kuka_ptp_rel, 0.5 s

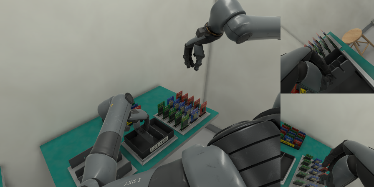R joints 79 56 -56 130 64 -98 86, 504 -33 366, 0 0 -100, 100 0 0, 17, tips 17 30 124, 25 64 125, 6 64 124, -13 40 67. L joints 26 54 -29 101 92 -64 -51, 552 185 92, 5 -12 -99, -20 97 -13, 0, tips 16 -40 122, 24 -54 124, 6 -53 124, -13 -42 57. Torso joints 691. Camera 1 404 643, 79 -32 -52, -42 -90 -9

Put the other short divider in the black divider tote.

R: PTP_REL {A1 -0.01, A2 0.03, A3 0.03, A4 0.07, A5 0.01, A6 -0.02, A7 0.03}
R: GRIP(17.6)
L: PTP_REL {A1 -0.18, A2 -2.58, A3 -1.47, A4 -4.23, A5 -0.28, A6 0.62, A7 -2.97}
